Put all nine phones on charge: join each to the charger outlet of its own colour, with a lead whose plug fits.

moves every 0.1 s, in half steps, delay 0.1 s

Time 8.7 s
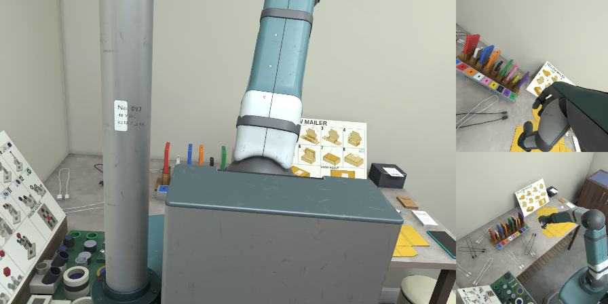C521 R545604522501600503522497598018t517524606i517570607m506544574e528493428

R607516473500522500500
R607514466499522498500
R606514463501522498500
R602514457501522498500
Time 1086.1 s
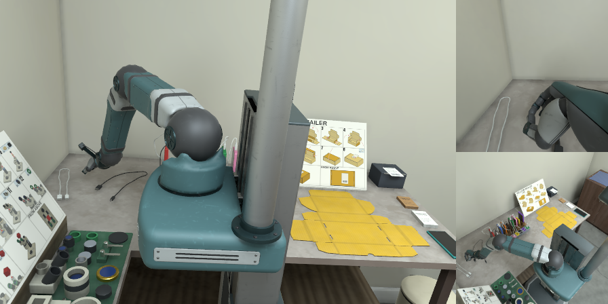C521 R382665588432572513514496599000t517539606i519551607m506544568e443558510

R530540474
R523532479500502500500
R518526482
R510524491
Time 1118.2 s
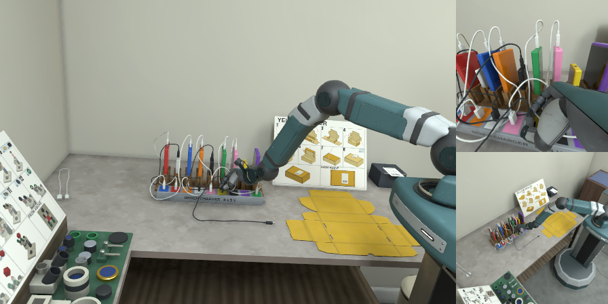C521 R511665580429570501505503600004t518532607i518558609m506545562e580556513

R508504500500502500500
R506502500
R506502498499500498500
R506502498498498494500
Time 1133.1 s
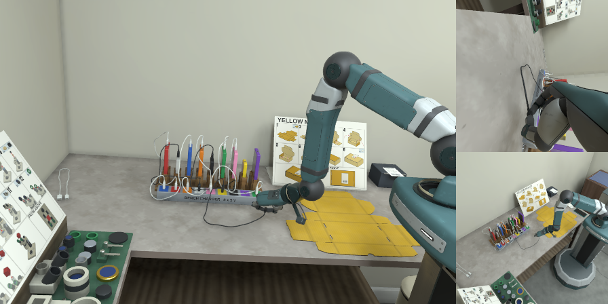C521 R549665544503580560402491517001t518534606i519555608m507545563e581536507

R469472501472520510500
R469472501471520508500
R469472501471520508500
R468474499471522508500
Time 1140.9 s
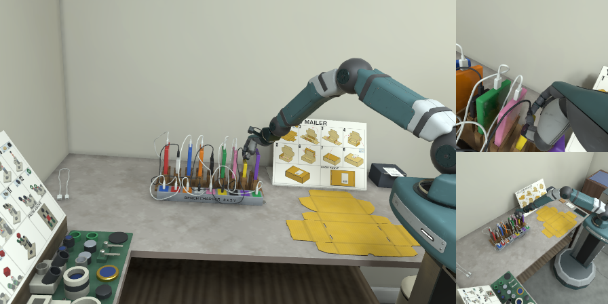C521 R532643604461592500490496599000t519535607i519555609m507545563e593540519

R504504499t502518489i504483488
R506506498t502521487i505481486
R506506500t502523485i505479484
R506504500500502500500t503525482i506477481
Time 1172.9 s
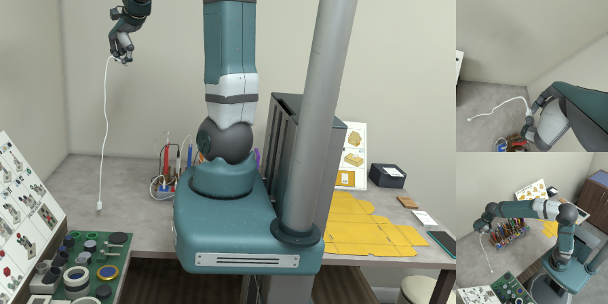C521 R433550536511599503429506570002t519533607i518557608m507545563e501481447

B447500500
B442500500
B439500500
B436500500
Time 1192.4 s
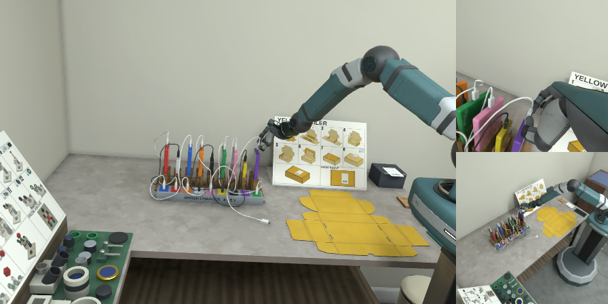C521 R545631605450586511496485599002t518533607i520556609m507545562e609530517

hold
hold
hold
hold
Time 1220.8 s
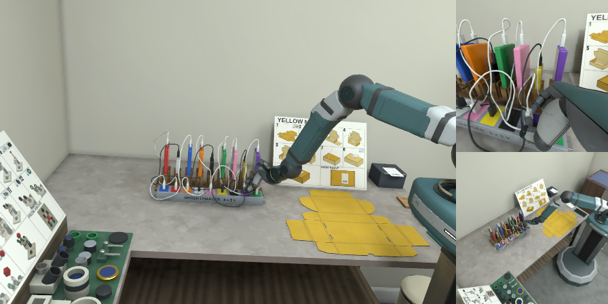C521 R534666581437577500504504600004t519532608i519557611m506545562e597551517

R508504500
R508502500499500498500
R506502500500496494500
R504502499500492487500t500522486i505475481
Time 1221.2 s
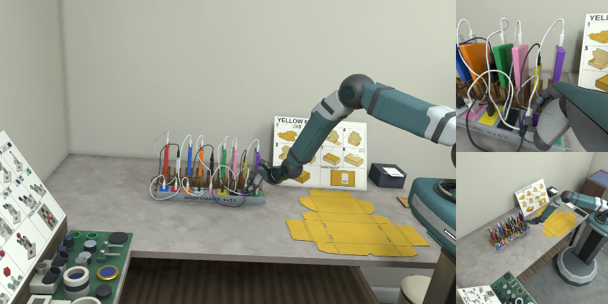C521 R535666581437578500504504600004t520532608i519557611m506545562e597551517

R502504499502490485500
R501504502504488486500
R502504501506486486500
R502504501508486485500
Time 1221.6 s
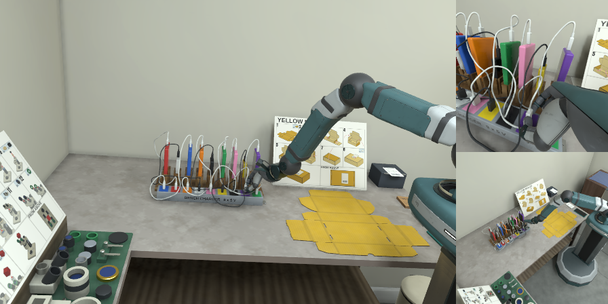C521 R535666581445584497497501600004t520532608i518557611m506545562e597550517

R502504499510488491500
R502504499510492497500
R503504497
R503504495
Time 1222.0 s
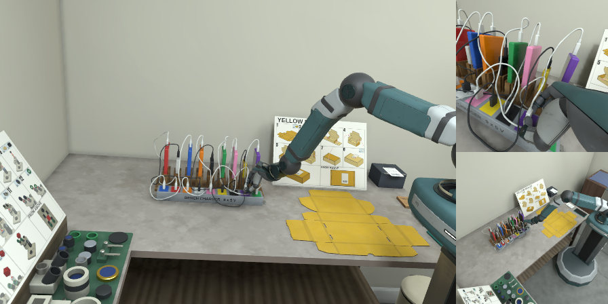C521 R535666581450586499489496599004t520532608i518557611m506545562e597550517

R503504497
hold
hold
R502506499501496496500t501528480i507471475
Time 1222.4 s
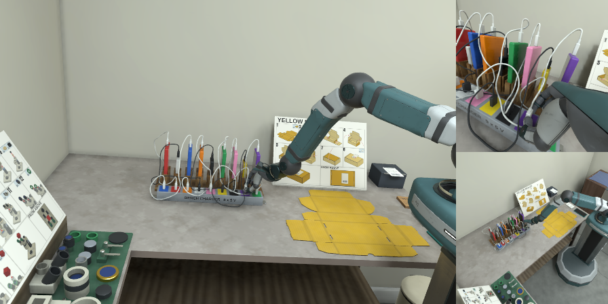C521 R535666581449586499489495599004t520532608i518557611m506545562e597550517

R499506498502494493500t501529478i507470473
R498508499502492491500
R498510499502492491500
R501510498500500500500
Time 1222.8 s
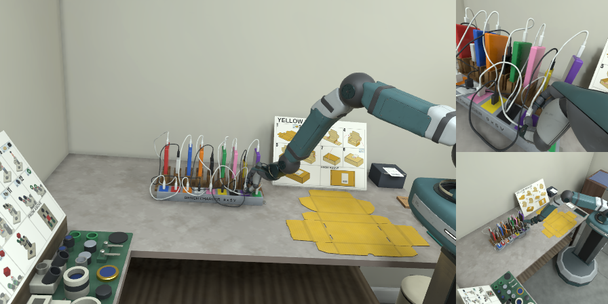C521 R535666581454589498485495599004t520532608i518557610m506545562e597550516

R504512499498508509500
R502514499497504503500
R499514498499496496500
R499516498501496496500
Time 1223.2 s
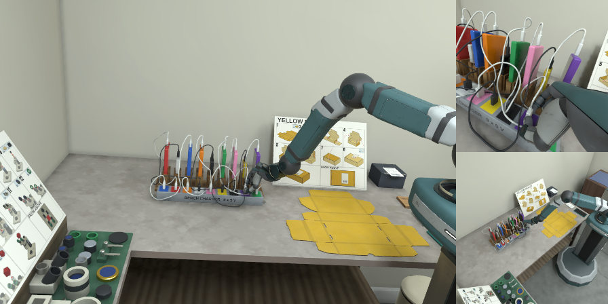C521 R535667581452587498487495599004t520532608i518558611m506545562e597550517

R501518498499500498500
R501522498
R499524498
R499524498
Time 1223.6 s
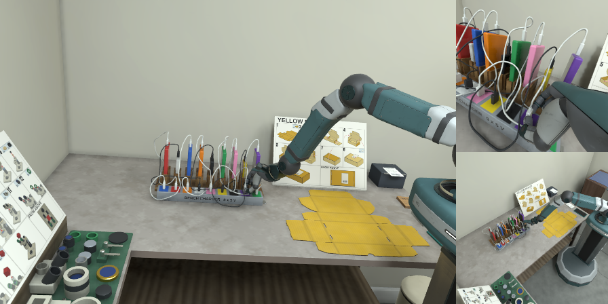C521 R535667581452588498487495599004t520533608i518558610m506545562e597550517

R499524498
R499518498
hold
hold
R499508498500500500500
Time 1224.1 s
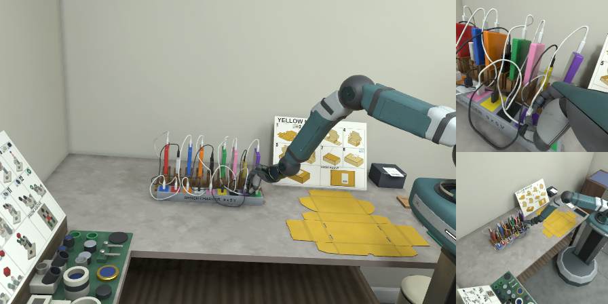C521 R535668581452588498487495599004t520533608i518558610m506545562e597551517

R500500500t501523485i506474482
R500500500500500500500t500508496i502490495
Rt500499500i500501500
R500500500t500497499i500503499
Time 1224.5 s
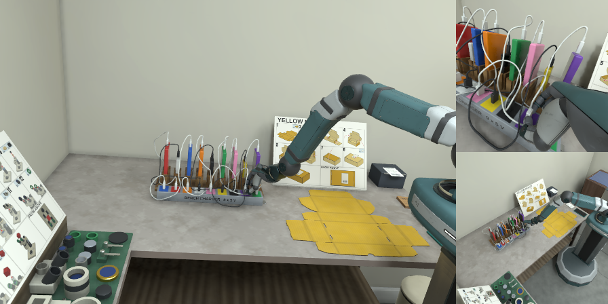C521 R535668581451587498487495599004t520532608i519558611m506545562e597551517

Rt500495499i499506499
Rt498489500i498512497m500499505
Rt497492501i498510498m500498507
Rt497499499i499505498m500499508
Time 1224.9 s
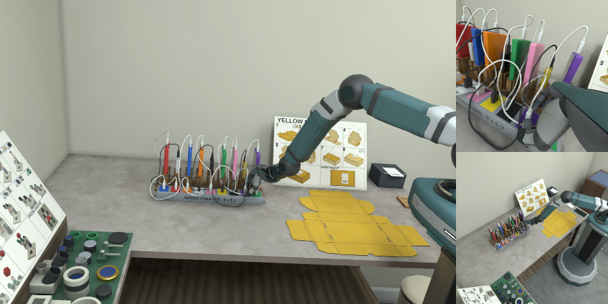C521 R535668581451587498487495599016t519525608i517566609m506545565e597551517

R502496499m500499507
R513470496500502500500i500498500m500500505
R526444490
R525432480t500501500
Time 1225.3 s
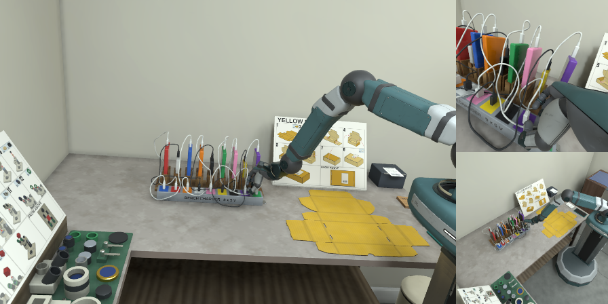C521 R537663580451587499488495599015t517526606i517569608m506543573e598548516

R518434468m500500501
R508452450500496500500
R503470432500492500500t500497500i500503500
R503478424500492500500
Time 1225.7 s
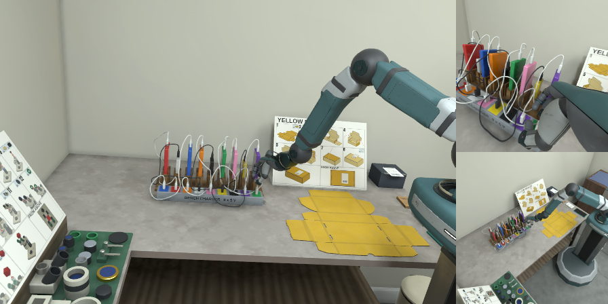C521 R541651572451587498486494599014t517526607i517568608m506543574e600533512

R505480424500492500500t499494500i499505500
R505480424499490498500
R504480428498492499500
R501488454498496501500t500499500
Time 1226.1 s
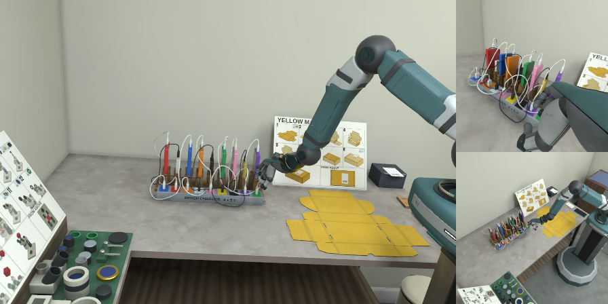C521 R542646555452587495480494598022t516521606i516573608m506543574e600524506

R499496484500498500500
hold
hold
hold
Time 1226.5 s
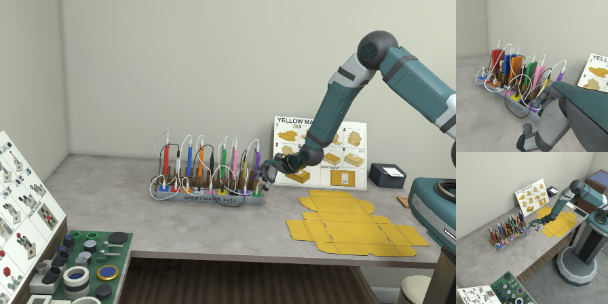C521 R542645551452587494478495597023t516520606i516573608m506543574e599521503

hold
R518474484499498498500t499491506i499511508
R537448468501496496500t499489509
R543436460500496494500
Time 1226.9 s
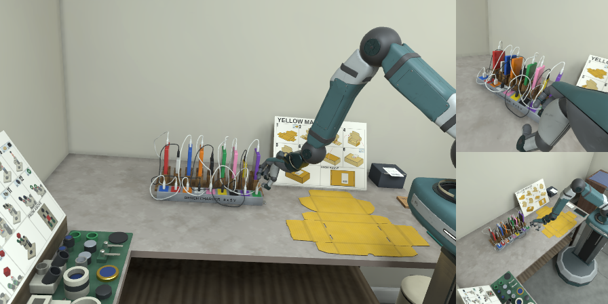C521 R545642549453588494477495597029t516517609i516578613m506543574e600518502

R543436460500496494500t499495504i500503502
R539438463500496494500t499499501
R538442466500496494500
R524464476
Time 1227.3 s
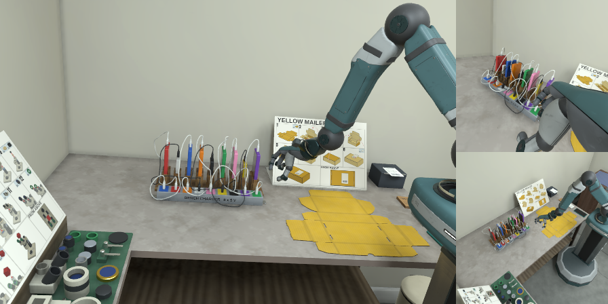C521 R554628541457590493474495597039t515510615i515584616m506543574e609504493

hold
hold
hold
R500498500
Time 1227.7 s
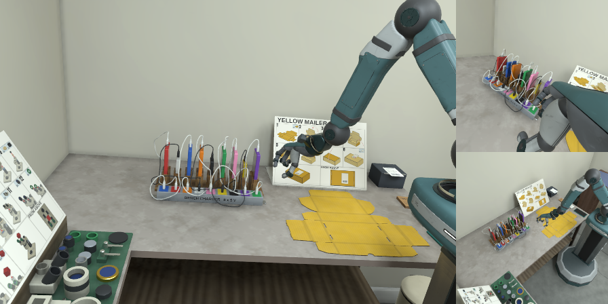C521 R556625539458590493474495596039t515510615i515584616m506543574e613499490

hold
hold
hold
hold
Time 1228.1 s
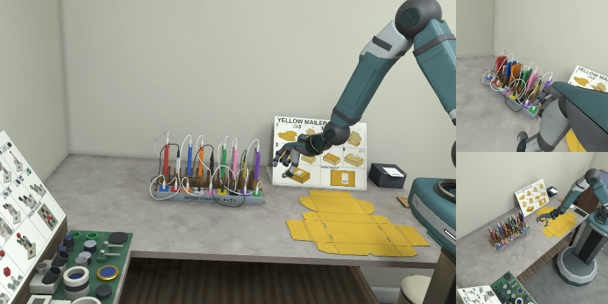C521 R556625539458590493474495596039t515510615i515584616m506543574e613499490

hold
hold
hold
hold
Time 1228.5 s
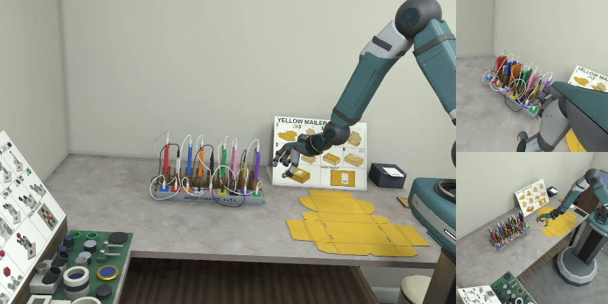C521 R556625539458590493474495596039t515510615i515584616m506543574e613499490

hold
hold
hold
hold
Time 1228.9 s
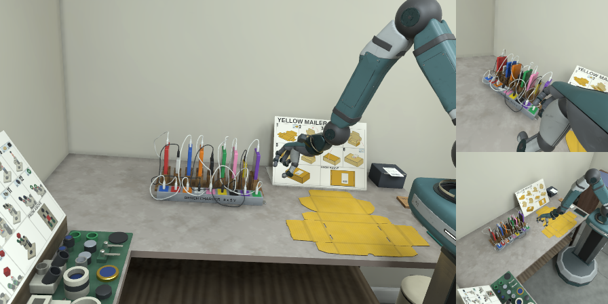C521 R556625539458590493474495596039t515510615i515584616m506543574e613499490

done
